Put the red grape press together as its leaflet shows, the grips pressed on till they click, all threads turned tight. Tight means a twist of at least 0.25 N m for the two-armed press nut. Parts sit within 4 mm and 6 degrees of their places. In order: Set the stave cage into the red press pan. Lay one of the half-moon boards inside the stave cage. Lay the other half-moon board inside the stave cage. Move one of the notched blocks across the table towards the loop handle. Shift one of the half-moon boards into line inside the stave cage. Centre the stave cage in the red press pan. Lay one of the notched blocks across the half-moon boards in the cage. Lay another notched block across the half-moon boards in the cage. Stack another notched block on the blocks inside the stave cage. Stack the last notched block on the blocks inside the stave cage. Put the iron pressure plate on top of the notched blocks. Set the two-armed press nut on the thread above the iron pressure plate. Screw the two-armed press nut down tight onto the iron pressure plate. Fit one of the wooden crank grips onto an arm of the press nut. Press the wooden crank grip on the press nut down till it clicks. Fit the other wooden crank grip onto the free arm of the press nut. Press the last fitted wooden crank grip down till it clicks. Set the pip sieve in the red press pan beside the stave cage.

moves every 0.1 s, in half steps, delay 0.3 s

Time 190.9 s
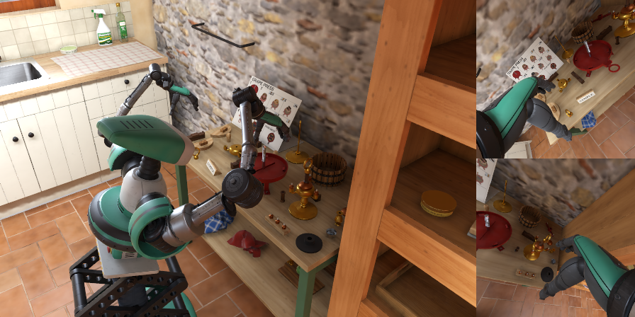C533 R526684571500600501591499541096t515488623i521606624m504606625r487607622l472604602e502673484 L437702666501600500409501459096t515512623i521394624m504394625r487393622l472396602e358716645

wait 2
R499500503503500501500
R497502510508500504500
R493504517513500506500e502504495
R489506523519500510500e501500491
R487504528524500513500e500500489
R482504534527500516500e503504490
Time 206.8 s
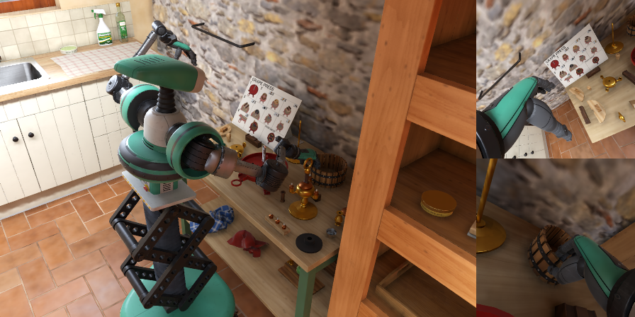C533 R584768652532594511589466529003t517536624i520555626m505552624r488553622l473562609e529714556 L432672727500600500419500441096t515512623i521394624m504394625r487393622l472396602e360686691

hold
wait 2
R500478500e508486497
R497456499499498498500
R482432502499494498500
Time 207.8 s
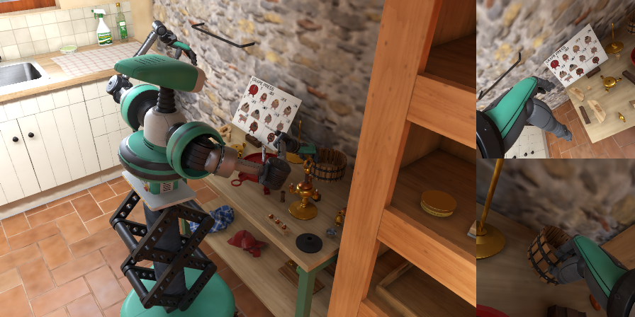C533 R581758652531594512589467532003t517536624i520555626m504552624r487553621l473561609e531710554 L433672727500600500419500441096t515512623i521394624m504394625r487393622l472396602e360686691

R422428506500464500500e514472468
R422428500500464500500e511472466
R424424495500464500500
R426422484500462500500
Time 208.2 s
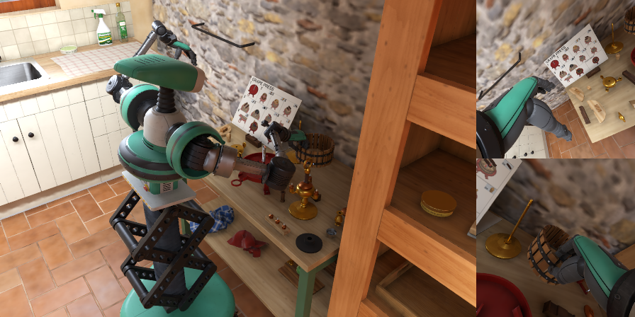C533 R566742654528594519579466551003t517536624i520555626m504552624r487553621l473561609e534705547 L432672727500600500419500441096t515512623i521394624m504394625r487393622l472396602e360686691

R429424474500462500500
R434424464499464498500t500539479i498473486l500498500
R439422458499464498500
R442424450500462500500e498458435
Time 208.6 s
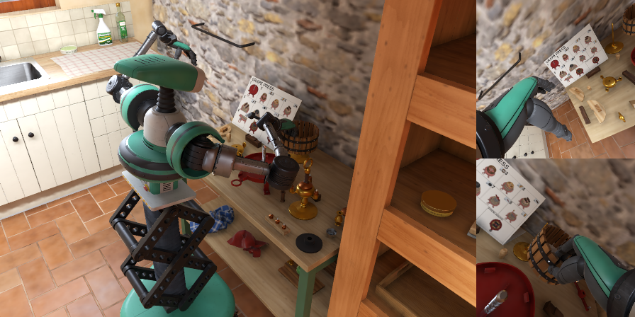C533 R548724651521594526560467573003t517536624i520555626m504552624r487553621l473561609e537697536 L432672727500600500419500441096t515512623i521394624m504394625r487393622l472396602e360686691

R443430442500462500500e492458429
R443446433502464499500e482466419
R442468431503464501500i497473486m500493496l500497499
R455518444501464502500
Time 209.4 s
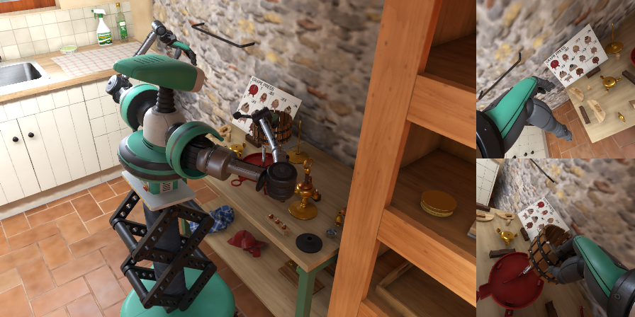C533 R525713629506595532514468594003t516535624i521555626m504552624r487553621l473559609e531687508 L432672727501600500419500441096t515512623i521394624m504394625r487393622l472396602e360686691

R499598498502474499500
R499584498502484499500t499539479
R499566498502492499500e500516506
R499534498e501506502
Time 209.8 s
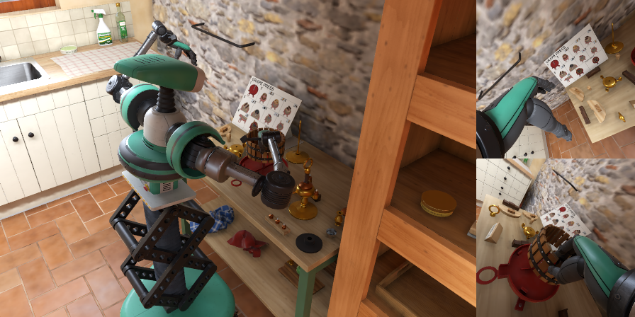C533 R524735629498595532492468594003t516535624i521555626m504552624r487553621l473559609e529693506 L432672727500600500419500441096t515512623i521394624m504394625r487393622l472396602e360686691

R498508501
R500496500
hold
hold
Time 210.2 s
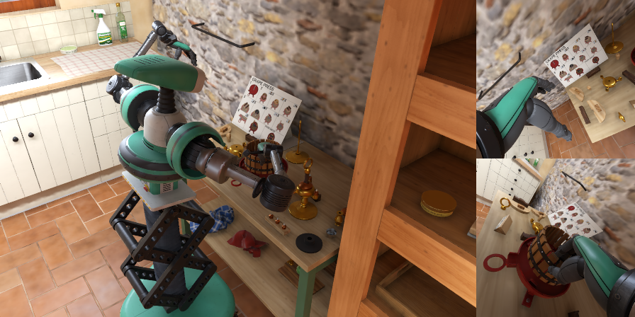C533 R524744629497595532489468594003t516535624i521555626m504552624r487553621l473559609e529696507 L432672727500600500419500441096t515512623i521394624m504394625r487393622l472396602e360686691

hold
R500498500504500499500
hold
Rt498539479r501495498l501498500
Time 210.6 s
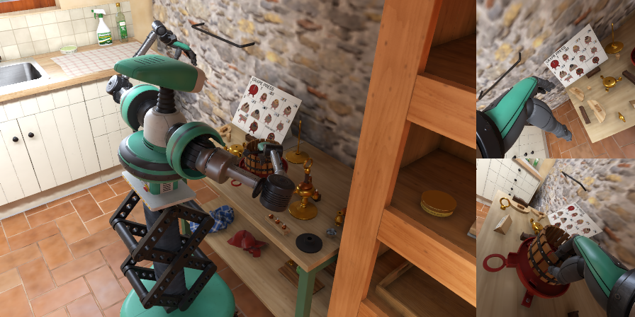C533 R524744628497595532489468594003t516535624i521555626m504552624r487553621l473559609e529696507 L432672727500600500419500441096t515512623i521394624m504394625r487393622l472396602e360686691

hold
hold
hold
hold
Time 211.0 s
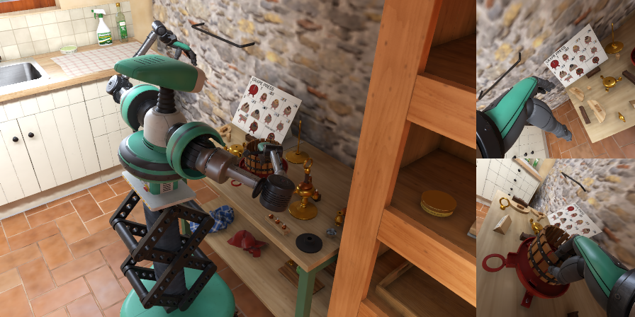C533 R524745629497594533489467594003t516535624i521555626m504552624r487553621l473560609e529696507 L432672727500600500419500441096t515512623i521394624m504394625r487393622l472396602e360686691

R497498499
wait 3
R503510503503502501500
R504522505503502503500t498538479l499497499
R503524503
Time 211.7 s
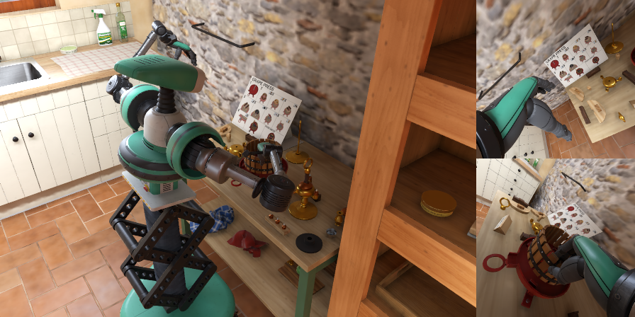C533 R524745628497594533489467594003t516535624i521555626m504552624r487553621l474560609e529696507 L432672727500600500419500441096t515512623i521394624m504394625r487393622l472396602e360686691

R500520500
R499518498
R499514498
R500508500
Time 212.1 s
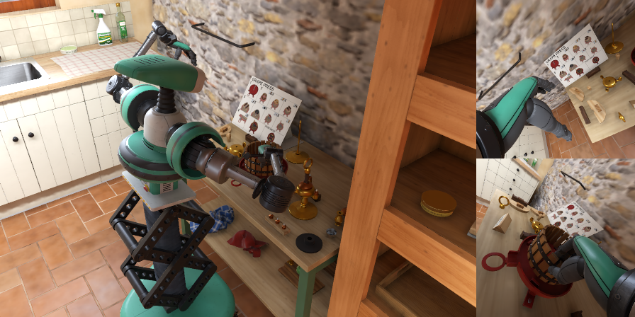C533 R525749629496594533490467594003t516535624i521555626m504552624r488553621l473559609e529697508 L432672727500600500419500441096t515512623i521394624m504394625r487393622l472396602e360686691

R500504500
hold
hold
Rt497538479i498472485m501494497
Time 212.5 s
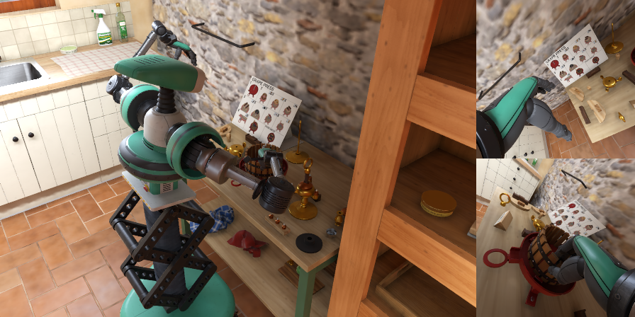C533 R525752629496594533490467594003t516535624i521555626m504552624r488553621l473559609e529699508 L432672727500600500419500441096t515512623i521394624m504394625r487393622l472396602e360686691

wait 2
R498500501500500500500t497521492i499485494m500497499r501497499l500499500
Rt501500500i501500500m499500500r500499500l501500500
Rt500499500i500501500m500501500r500501500l500501500
R499500498t500499500i501501500m500502500r500502500l500502500
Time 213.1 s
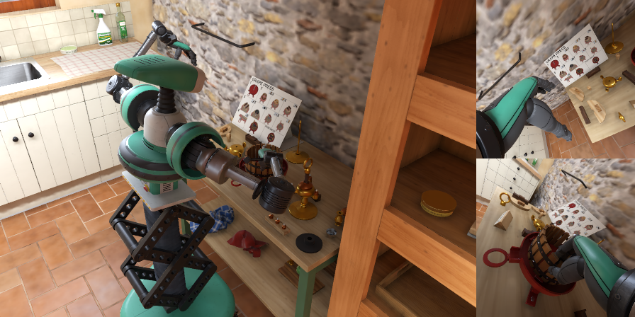C533 R525753629496594533490467594003t515535624i520555626m504552624r488553621l473559609e529699508 L432672727500600500419500441096t515512623i521394624m504394625r487393622l472396602e360686691

Rt499499499i500501499m500502499r500503500l499503500
Rt499498499i500502499m500503499r500503500l499503500
Rt499493500i500510499m500509500r500509500l499508500
Rt499489500i500514499m500514501r500509499l500509500
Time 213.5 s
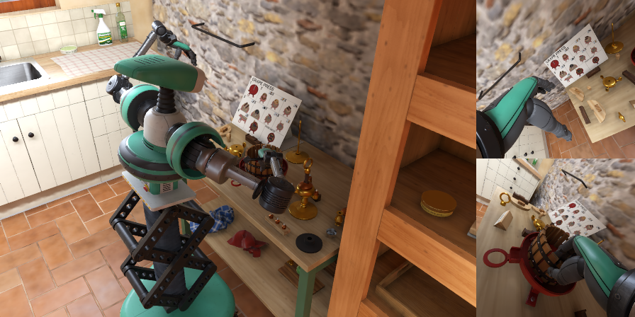C533 R525753629496594533490467594008t516533624i521558626m504554625r488555622l473561609e529699508 L432672727500600500419500441096t515512623i521394624m504394625r487393622l472396602e360686691

Rt500493501i500510500r500510500
Ri500504500m500507501r500508500
Rt500501500
Rt500501500i500499500
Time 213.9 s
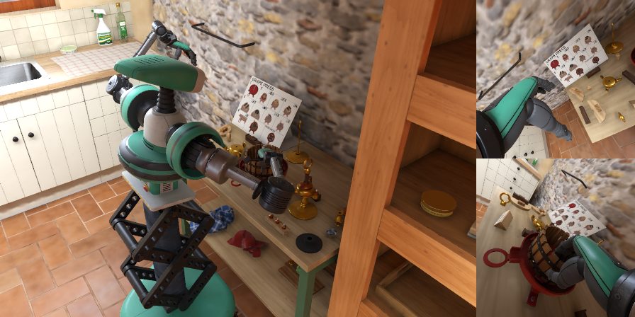C533 R525753629496594533490466594027t515525624i521568625m504565624r488563621l473570609e529699508 L432672727500600500419500441096t515512623i521394624m504394625r487393622l472396602e360686691

R500488500
R500470500
R500444500
R502418499
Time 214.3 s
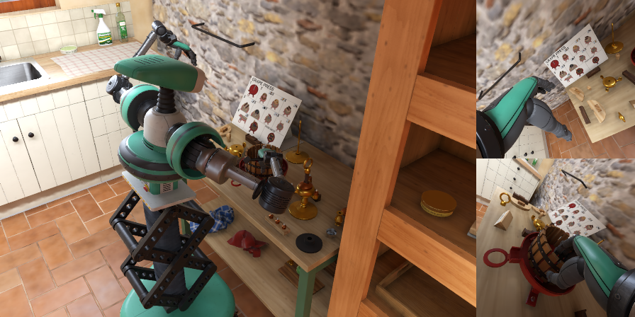C533 R525753629496594533490467594031t515524624i521570625m504569625r488570621l473571609e529699508 L432672727500600500419500441096t515512623i521394624m504394625r487393622l472396602e360686691

R500412500
R500422500
R500446500e504478499
R500474500
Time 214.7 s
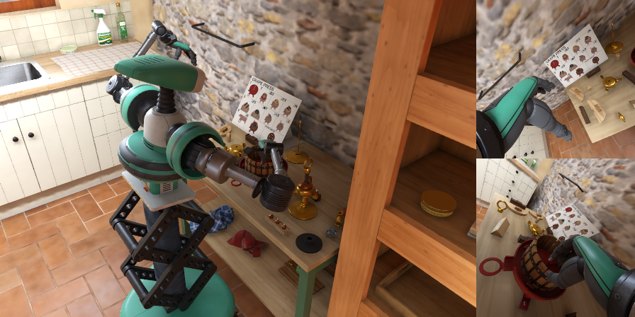C533 R525739629496594533490466594030t515524624i521569625m504569625r488570621l473571609e529695507 L432672727500600500419500441096t515512623i521394624m504394625r487393622l472396602e360686691

R500494500
hold
hold
hold
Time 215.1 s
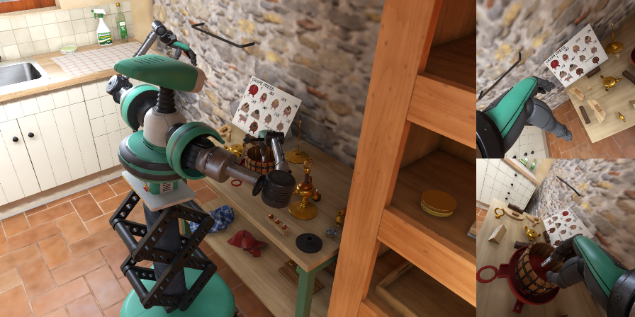C533 R525729629496594533490466594030t515524624i521569625m504569625r488570621l473571609e530691506 L432672727500600500419500441096t515512623i521394624m504394625r487393622l472396602e360686691

hold
Rt500496501i500505501m501496498r500499500
Rt500486502i498517502m501483486r500489495l501495499
R500500500t500473501i496529501m502477470r502472475l504480489
Rt500470498i495529497m502481460r502473458l507467468
Rt500478497i496519496m501493468r502484455l505474459
Rm500500482r501496474l502490467
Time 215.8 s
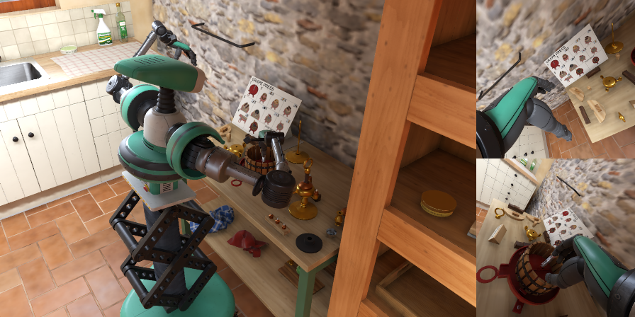C533 R525730629496594533490466594039t515515626i520581627m504557616r488563618l474568608e530691506 L432672727500600500419500441096t515512623i521394624m504394625r487393622l472396602e360686691

Rt500495499m500499491l500499484
Rr500500498l500501492
Rr500500498l500501497
Rr500500498l500501497 B500501500
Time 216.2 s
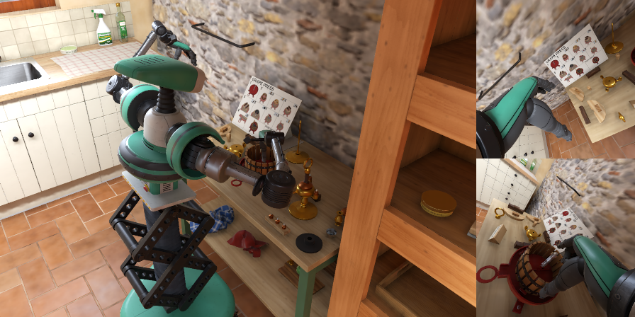C533 R525730629496594533490466594071t515489623i515605624m506545578r490539571l479538565e530691507 L432672727500600500419500441096t515512623i521394624m504394625r487393622l472396602e360686691

Rr500500498 B499504498
Rr500500498 B498510496
B498516494
Rr500501499 B497521493
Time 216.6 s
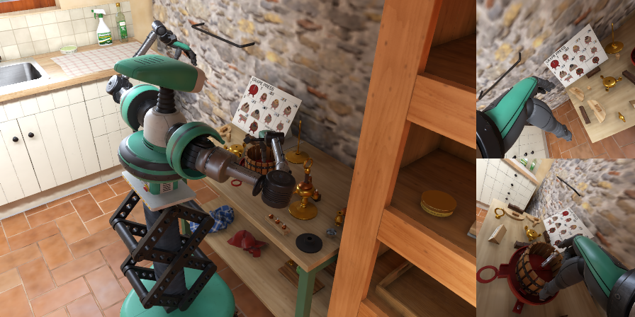C533 R525730629496594533490466594072t515488623i515606624m506543574r490539568l479539560e530691507 L432672727500600500419500441096t515512623i521394624m504394625r487393622l472396602e360686691

Rr500501499 B496526491
B495531489
B495535487
B494539486
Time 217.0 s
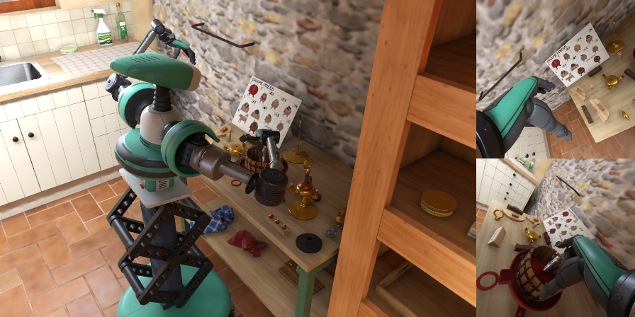C533 R520730633496594534492466594072t515488623i515606624m506543574r490540567l479539560e524691509 L430672732500600500418500443096t515512623i521394624m504394625r487393622l472396602e358686696

B494543484
B493546483
B493549482
B493552481
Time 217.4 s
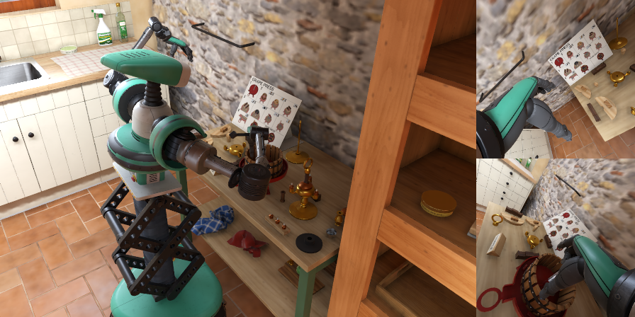C533 R511730640498594534495466594072t515488623i515606624m506543574r490540566l479539560e511691516 L425672743500600500416500446096t515512623i521394624m504394625r487393622l472396602e352686709

B492554480
B492555480
B492556480
B492556480
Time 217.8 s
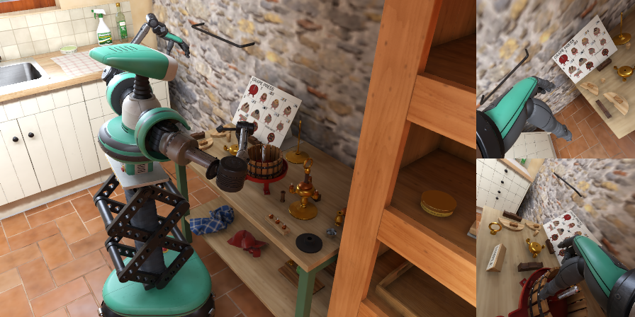C533 R500730651500594534501466594072t515488623i515606624m506543574r490540566l479539560e493691527 L419672758500600500413500451096t515512623i521394624m504394625r487393622l472396602e344686728

B492555480
B492555480
B492554480
B493552481
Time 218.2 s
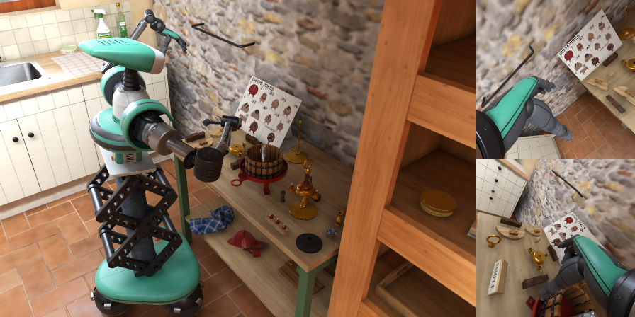C533 R485730666502594534507466594072t515488623i515606624m506543574r490540566l479539560e468691544 L412672779500600500410500457096t515512623i521394624m504394625r487393622l472396602e335686756

B493549482
B493546483
B494542484
B495539486
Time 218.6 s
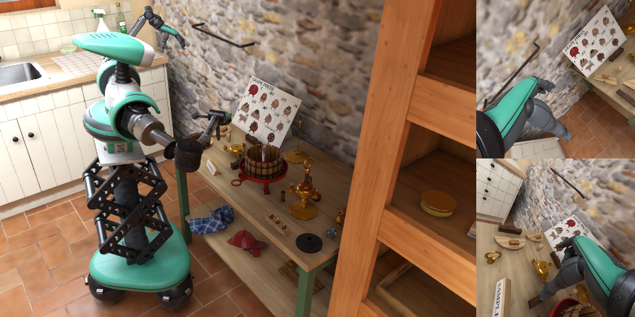C533 R476729677504594533512466593072t515488623i515606624m506543574r490540566l479539560e454691555 L408672794501600500408500462096t515512623i521394624m504394625r487393622l472396602e331686773

B495535488
B495530489
B496525491
B497520492
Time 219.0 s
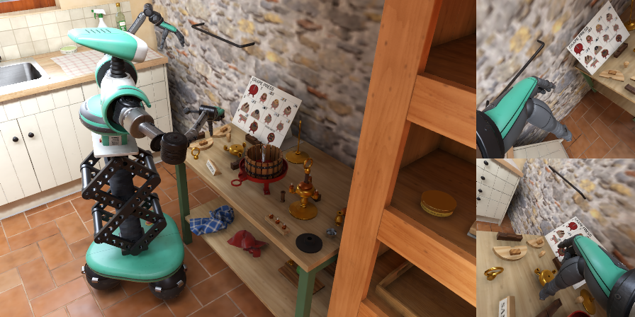C533 R468730688505594533516466593072t515488623i515606624m506543574r490540566l479539560e440691567 L406672807500600500406500466096t515512623i521394624m504394625r487393622l472396602e327686790

B497515494
B498509496
B499504499
hold
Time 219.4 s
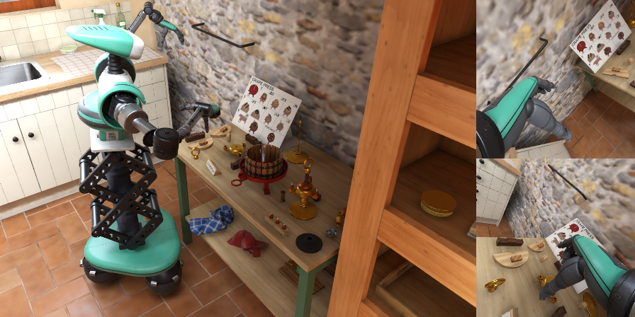C533 R463730694506594533519467592072t515488623i515606624m506543574r490540566l479539560e432691575 L405672815501600500405500469096t515512623i521394624m504394625r487393622l472396602e325686801

hold
hold
hold
hold
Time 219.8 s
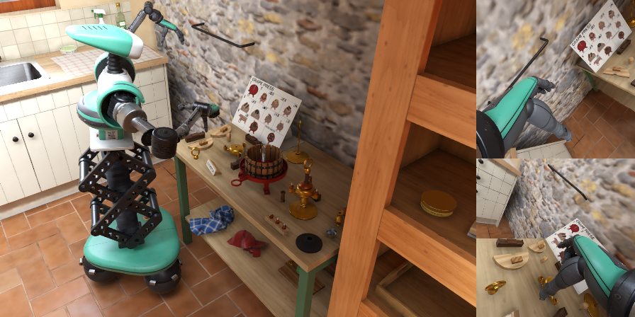C533 R462730695506594533519466592072t515488623i515606624m506543574r490540566l479539560e430691576 L404672816500600500405500469096t515512623i521394624m504394625r487393622l472396602e325686804

R494512513497482499500t500507502i500495502
R490522527493462498500t500513502i500490502
R492526531492448496500t500514501i500489501
R491522529492440496500t500510500i500488500
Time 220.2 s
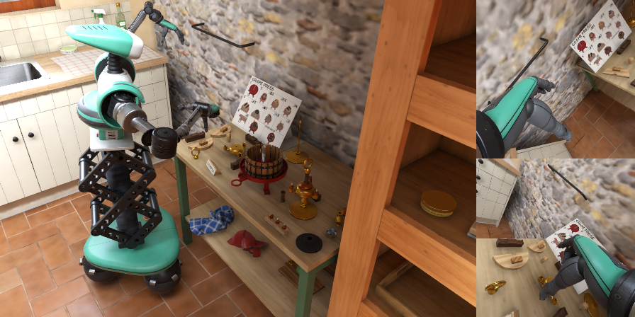C533 R462730695506594533518467593072t515488623i515605624m506543574r490540566l479539560e430691576 L404672816500600500405500469096t515512623i521394624m504394625r487393622l472396602e325686804

R490520527492438494500i500490500
R490520527493438492500i500490500
R490520527495438491500t500502498i500495500
R490522527495438491500t500507500i500496500
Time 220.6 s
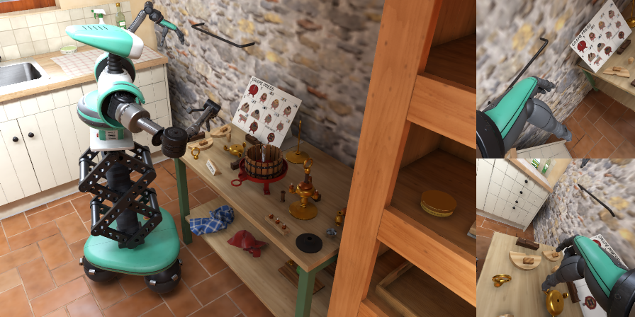C533 R460735701496596527479473594048t515504627i515591625m506543574r490540566l479539560e437696586 L405672816500600500405500469096t515512623i521394624m504394625r487393622l472396602e325686804

R490522527495438491500t500510500i500490499m500500499r500500499l500500499e530504585
R488520527496438489500t500501500i500499500m500501500r500500499l501500500e527498588
R488520527498438488500t500499500i499500500r499500500e520498588
R488522526499438490500t500500499i500505500r500500501e514498588
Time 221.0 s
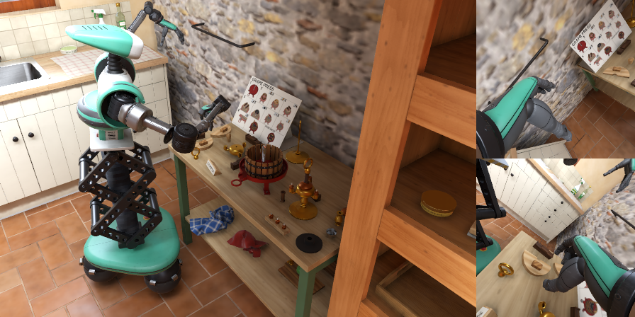C533 R457740707491598520438479575040t515508625i515583626m506543574r490540566l479539560e445701603 L404672816500600500405500469096t515512623i521394624m504394625r487393622l472396602e325686804

R490522525500438489500t500502500i500502500
R490522525500438489500m500499500
R488520526502438489500
R488520527504438488500
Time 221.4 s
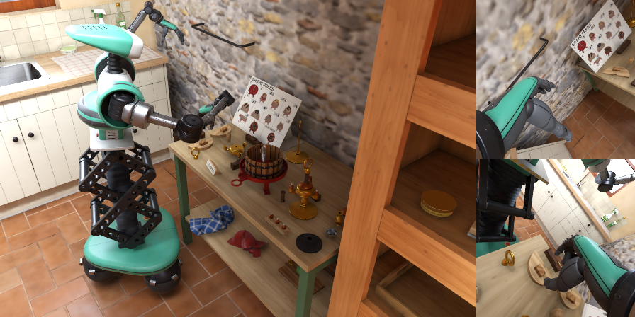C533 R455745712491599514409486539038t515510624i515582625m506544574r490540566l479539560e449701621 L404672816500600500405500469096t515512623i521394624m504394625r487393622l472396602e325686803

R490522525505438490500
R489524523505438490500e487488572
R489526523507438491500e485488567
R492528520508440493500e483494559
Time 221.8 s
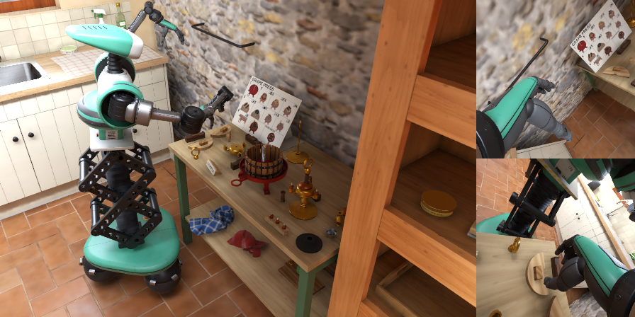C533 R452750718493599513401494488037t515511625i515582625m506543574r490540567l479539560e448700644 L404672816500600500405500469096t515512623i521394624m504394625r487393622l472396602e325686804

R492538513506454494500e484506544
R494542508505470496500e485508531
R497528503502486499500e491506516
R500510500
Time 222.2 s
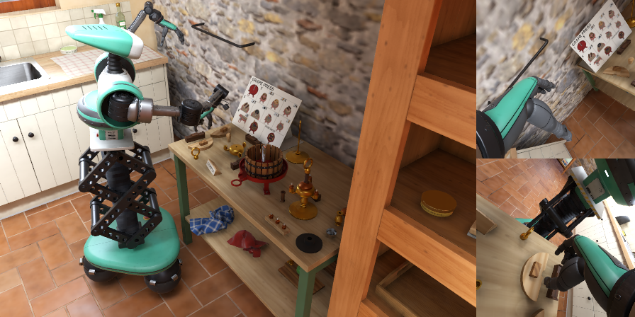C533 R451756722493599514413501451036t515511625i515582625m506543574r490540567l479539560e445699654 L404672816500600500405500469096t515512623i521394624m504394625r487393622l472396602e325686804

hold
hold
hold
hold
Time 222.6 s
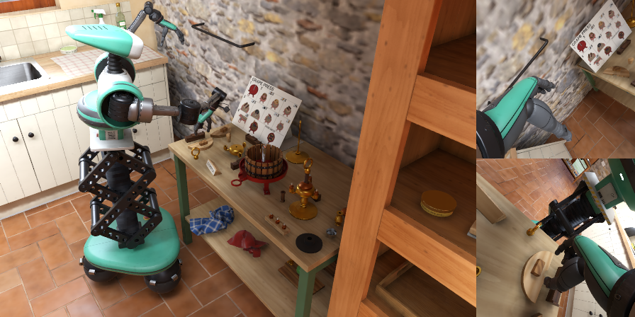C533 R450761723492599515418502443036t515511625i515582625m506543574r490540567l479539560e443700658 L404672816500600500405500469096t515512623i521394624m504394625r487393622l472396602e325686804

hold
R501522502499498498500
R501546504
R499558503
R499558503502500499500
R500546500
R499530498
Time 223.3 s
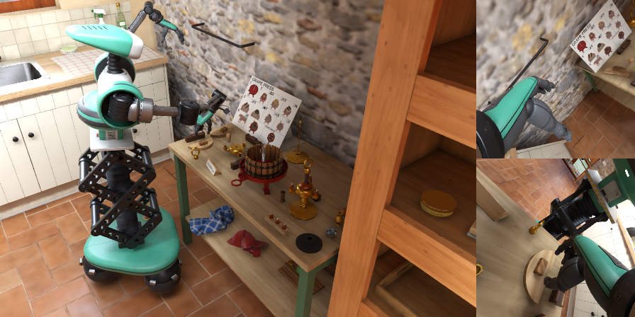C533 R451766723493599514418502442036t515511625i515582625m506543574r490540567l479539560e442702660 L404672816500600500405500469096t515512623i521394624m504394625r487393622l472396602e325686804

R499514498
R500506500
hold
Rt500504500i500495500
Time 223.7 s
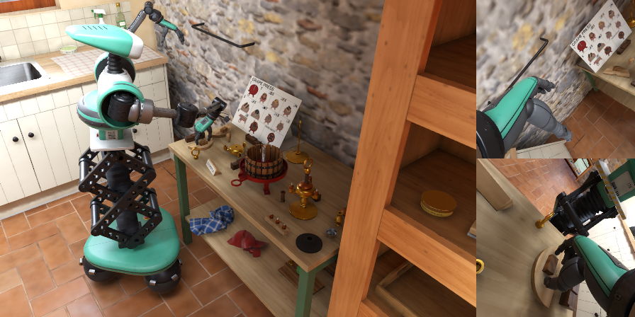C533 R451776724493599515418503442036t515511625i515582625m506543574r490540567l479539560e439706662 L404672816500600500405500469096t515512623i521394624m504394625r487393622l472396602e325686804

hold
Rt500504500
Rt500504500i501495500
Rt500504500i501495500
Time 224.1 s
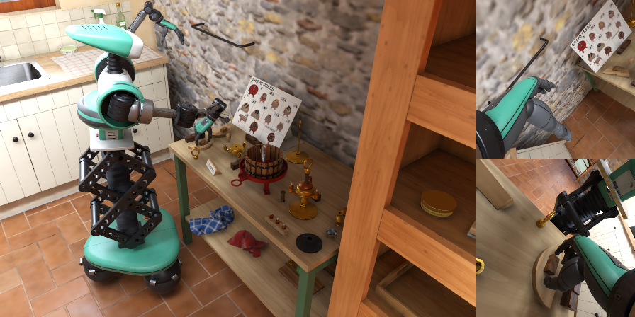C533 R451776724493599515418503442036t515512625i515583625m506543574r490540567l479539560e438706663 L404672816500600500405500469096t515512623i521394624m504394625r487393622l472396602e325686804

Rt500504500
Rt500504500i500495500
Rt500499500i500495500
Ri500495500
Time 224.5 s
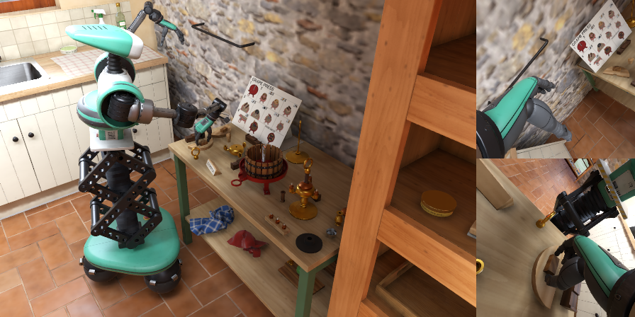C533 R450776724493599515418503442029t515517625i515579625m506543574r490540567l479539560e438706663 L404672816500600500405500469096t515512623i521394624m504394625r487393622l472396602e325686804

Ri501495500
Ri501494500
hold
Ri500494500
Rt500501500i500498500
Rt500508499i501492499m500500499r500500499l500500499
Rt501515497i502485496m500500497r500500497l500500497
Rt501520496i502480495
Rt501518496m500500497r500500497l501500497
Rt501519496i502480495m500500497r500500497l501501497
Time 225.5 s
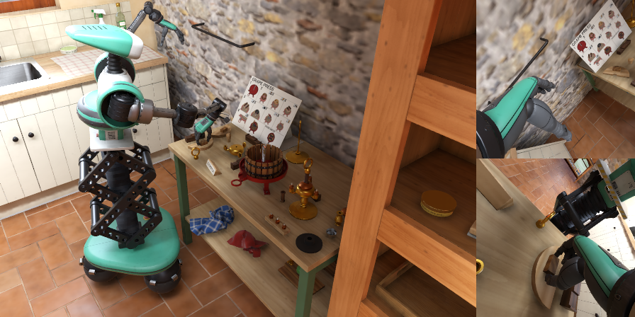C533 R450776724493599515418503442024t515519625i515574626m506543574r490540566l479539559e438706663 L404672816500600500405500469096t515512623i521394624m504394625r487393622l472396602e325686804

R500500500m500500497r500500497
Rm500500497r500500497l500500498
Rt501516497i503483497m500500497r500500497l500500498
Rt501510498i502489498m500500497l500500498
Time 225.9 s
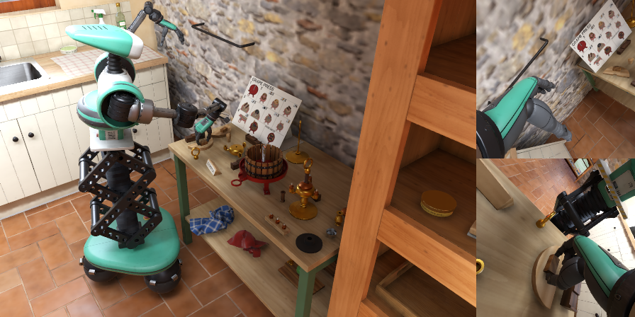C533 R450776724493599515418503442023t515520624i514572625m506543570r490540562l479539556e438706663 L404672816500600500405500469096t515512623i521394624m504394625r487393622l472396602e325686804

Rt501508499i502491499m500500497r500501497l500501498
R500498500
R500482500m500501498l500501499
R503460497500502500500r499501499l500501499
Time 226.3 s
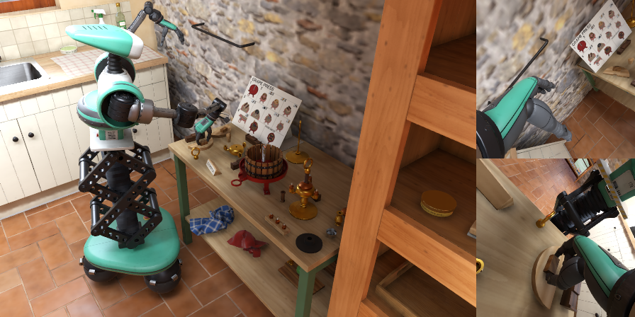C533 R450776724493599515418503442023t515519624i514572625m506543566r491540559l479540553e439706662 L404672816500600500405500469096t515512623i521394624m504394625r487393622l472396602e325686804

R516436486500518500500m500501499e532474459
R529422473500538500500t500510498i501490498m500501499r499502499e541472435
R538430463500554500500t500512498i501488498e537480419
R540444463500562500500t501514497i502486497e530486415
